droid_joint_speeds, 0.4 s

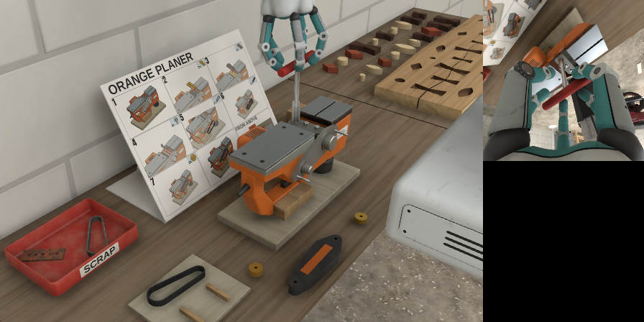R joints 17 30 98 -3 63 170, 541 -159 296, -20 1 -98, -98 9 20, 55, tips 0 -35 146, 33 -11 147, 21 29 147, -21 29 146, -33 -11 146. Torso joints 811. Base. Camera -1 673 698, 53 -65 -54, -78 -63 0

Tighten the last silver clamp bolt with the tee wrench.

[0.00, -0.10, -0.04, 0.01, 0.11, -0.61, 0.65, 0.000, 0.000, 0.000, 0.000, 0.000, 0.000, 0.000, 0.000, 0.000, 0.000, 0.000, 0.000, 0.000, 0.000, 0.000, 0.000, 0.000, 0.000, 0.000]
